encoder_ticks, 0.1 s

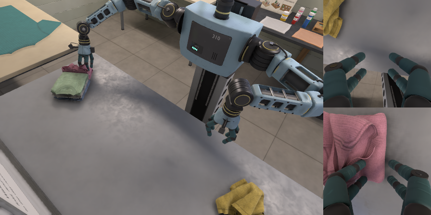R joints 44 95 -71 78 -62 55 -65, 385 -587 32, 25 18 -95, -76 -57 -31, 41, tips 19 -29 131, 19 29 131, -19 29 131, -19 -29 131. L joints 85 74 -81 129 -89 94 -25, 372 258 166, 0 0 -100, 17 -99 0, 44, tips 18 30 131, 19 -30 131, -19 -30 131, -19 31 131. Torso joints 679. Base. Camera 888 328 787, -56 -38 -74, -64 77 9
2543,3126,1235,2930,1345,2670,1309,41,19,-29,131,19,29,131,-19,29,131,-19,-29,131,3012,2885,1129,3516,1037,3120,1766,44,18,30,131,19,-30,131,-19,-30,131,-19,31,131,679,0,0,2048

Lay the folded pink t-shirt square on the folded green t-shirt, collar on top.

2546,3108,1253,2927,1280,2697,1356,42,19,-28,131,19,29,131,-19,29,131,-19,-28,131,3012,2885,1129,3516,1037,3120,1766,44,18,30,131,19,-30,131,-19,-30,131,-19,31,131,679,0,0,2048
